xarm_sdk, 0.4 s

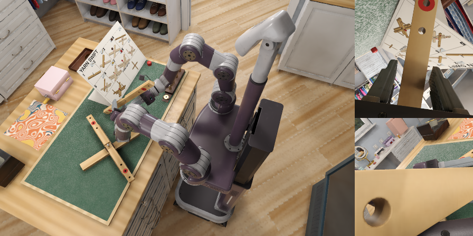R 462 22 218, 54 81 -23, 70 -58 -41, 0. L 564 -13 142, 59 -78 -22, 67 31 67, 50. Base. Camera -36 528 1214, 22 -46 -86, -92 -39 -3
right.set_servo_cartesian([462.4, 22.0, 218.0, -119.6, -61.7, -7.0])
right.set_gripper_position(0)
left.set_servo_cartesian([564.0, -13.3, 141.7, 108.2, 44.7, 50.1])
left.set_gripper_position(451)
base.move(0.0, 0.0, 0.0)

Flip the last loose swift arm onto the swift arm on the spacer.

right.set_servo_cartesian([462.2, 22.4, 218.1, -119.8, -61.6, -6.8])
left.set_servo_cartesian([564.0, -13.6, 141.7, 108.1, 44.7, 50.2])
left.set_gripper_position(89)
